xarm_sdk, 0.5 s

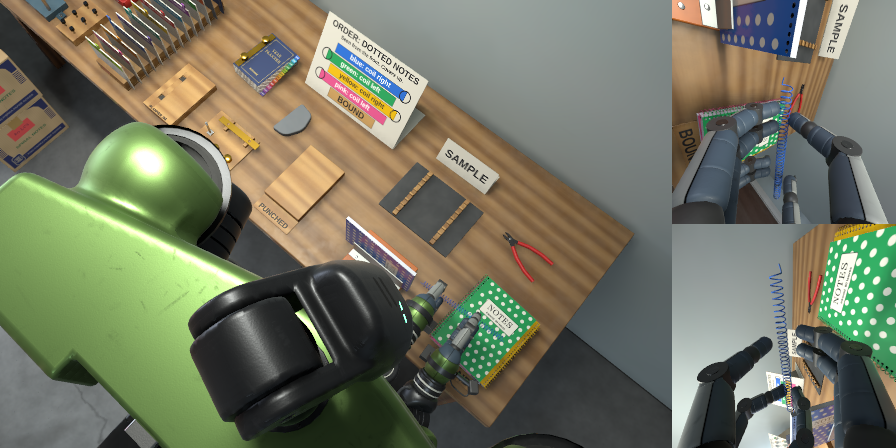R 369 -124 172, 97 2 -24, -24 -6 -97, 25, tips 0 -22 146, 12 21 147, -12 21 146. L 372 -31 170, 72 -3 -69, 69 6 72, 8, tips 0 13 145, 12 -12 146, -12 -12 146. Base. Camera 33 -53 1336, 26 23 -94, 65 -76 -1
right.set_servo_cartesian([369.2, -124.4, 172.2, -104.0, -3.0, -87.8])
right.set_gripper_position(172)
right.move_thumb(0.0, -21.6, 145.7)
right.move_index(11.5, 21.0, 146.5)
right.move_middle(-11.5, 20.8, 146.4)
left.set_servo_cartesian([371.7, -31.5, 169.8, 133.8, 3.5, 91.1])
left.set_gripper_position(56)
left.move_thumb(0.0, 13.2, 145.0)
left.move_index(11.5, -12.4, 146.3)
left.move_middle(-11.5, -12.1, 146.4)
base.move(0.0, 0.0, 0.0)

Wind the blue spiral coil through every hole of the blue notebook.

right.set_servo_cartesian([372.7, -123.5, 172.8, -104.0, -3.0, -87.3])
right.set_gripper_position(89)
right.move_thumb(0.0, -13.7, 145.7)
right.move_index(11.5, 14.8, 146.5)
right.move_middle(-11.5, 14.6, 146.5)
left.set_servo_cartesian([371.5, -31.4, 169.6, 133.9, 3.6, 91.2])
left.set_gripper_position(0)
left.move_thumb(0.0, 8.0, 143.1)
left.move_index(11.5, -7.5, 144.2)
left.move_middle(-11.5, -7.3, 144.5)
base.move(-0.1, 0.0, 0.0)
